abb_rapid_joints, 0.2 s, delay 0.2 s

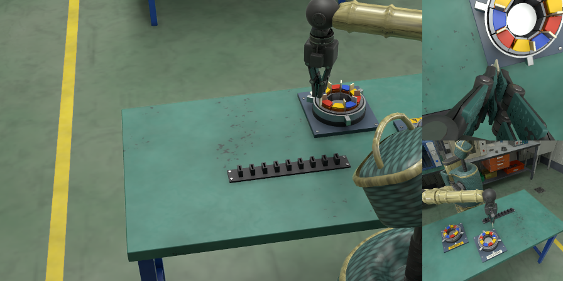R joints 142 48 50 95 123 91 93, 720 -335 159, -1 1 -100, -84 -54 0, 2. Torso joints 403. Base. Camera -492 737 1234, 68 -40 -61, -54 -84 -6
MoveAbsJ [142.1,48.1,50.3,95.5,122.7,90.7,92.9], vmax, fine, tool0;
g_MoveTo 2.5;
Set_torso [403.0];
Set_base [0.0,0.0,0.0];

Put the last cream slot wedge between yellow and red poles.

MoveAbsJ [143.2,50.5,47.3,94.0,121.0,91.0,97.0], vmax, fine, tool0;
g_MoveTo 0.0;
